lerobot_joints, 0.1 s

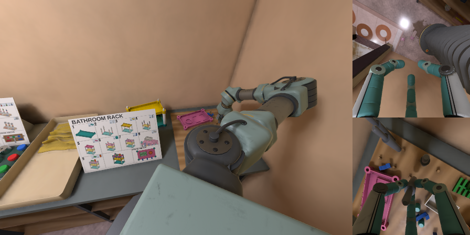R joints 84 126 -117 90 -122 54 20, 16 -783 104, 1 -36 -93, -52 80 -31, 17, tips 0 -17 146, 14 8 146, -15 8 146. L joints 110 73 -81 135 -114 132 -72, 299 323 361, 0 0 -100, 0 -100 0, 34, tips 0 25 146, 21 -12 147, -21 -12 147. Torso joints 489. Base. Head -67 43. Camera 55 -78 681, 29 -68 -68, -92 -39 0
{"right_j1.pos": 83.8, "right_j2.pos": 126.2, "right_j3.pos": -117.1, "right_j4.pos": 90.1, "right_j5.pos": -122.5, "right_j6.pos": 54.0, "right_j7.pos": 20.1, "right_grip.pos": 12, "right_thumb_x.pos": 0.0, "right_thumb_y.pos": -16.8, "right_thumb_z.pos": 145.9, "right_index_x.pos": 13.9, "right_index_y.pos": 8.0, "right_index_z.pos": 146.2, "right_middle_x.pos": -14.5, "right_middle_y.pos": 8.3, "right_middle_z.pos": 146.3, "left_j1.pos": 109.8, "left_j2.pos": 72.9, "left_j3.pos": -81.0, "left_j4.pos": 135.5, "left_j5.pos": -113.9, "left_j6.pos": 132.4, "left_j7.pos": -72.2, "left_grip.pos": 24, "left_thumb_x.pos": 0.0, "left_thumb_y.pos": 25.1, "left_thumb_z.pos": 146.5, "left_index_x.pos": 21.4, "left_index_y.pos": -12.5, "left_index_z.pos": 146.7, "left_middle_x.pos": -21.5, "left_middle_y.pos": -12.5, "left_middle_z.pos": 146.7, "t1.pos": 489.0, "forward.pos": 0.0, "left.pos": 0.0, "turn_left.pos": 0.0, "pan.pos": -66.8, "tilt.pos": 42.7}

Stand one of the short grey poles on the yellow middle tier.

{"right_j1.pos": 77.3, "right_j2.pos": 127.6, "right_j3.pos": -108.1, "right_j4.pos": 98.1, "right_j5.pos": -120.9, "right_j6.pos": 56.1, "right_j7.pos": 13.4, "right_grip.pos": 2, "right_thumb_x.pos": 0.0, "right_thumb_y.pos": -5.2, "right_thumb_z.pos": 140.7, "right_index_x.pos": -2.1, "right_index_y.pos": -1.4, "right_index_z.pos": 137.1, "right_middle_x.pos": 1.6, "right_middle_y.pos": -1.1, "right_middle_z.pos": 137.1, "left_j1.pos": 110.0, "left_j2.pos": 72.8, "left_j3.pos": -81.0, "left_j4.pos": 135.3, "left_j5.pos": -113.9, "left_j6.pos": 132.7, "left_j7.pos": -72.4, "left_grip.pos": 24, "left_thumb_x.pos": 0.0, "left_thumb_y.pos": 24.7, "left_thumb_z.pos": 146.6, "left_index_x.pos": 21.8, "left_index_y.pos": -12.2, "left_index_z.pos": 147.1, "left_middle_x.pos": -21.8, "left_middle_y.pos": -12.2, "left_middle_z.pos": 147.1, "t1.pos": 487.3, "forward.pos": 0.1, "left.pos": -0.2, "turn_left.pos": 0.0, "pan.pos": -66.8, "tilt.pos": 42.7}
